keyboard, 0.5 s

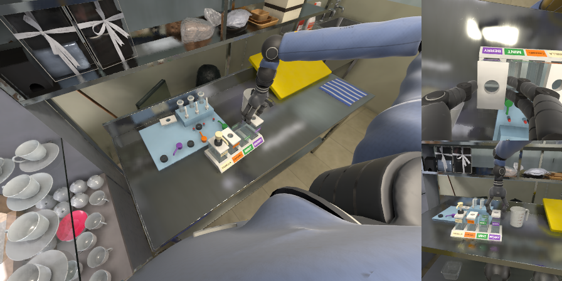R 232 639 631, 0 100 1, -80 0 -61, 55, tips 0 -39 176, 15 38 178, -15 38 178. Head -24 53. Camera 808, 0 80 59, 100 0 0

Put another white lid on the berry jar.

> f24 w1 x15
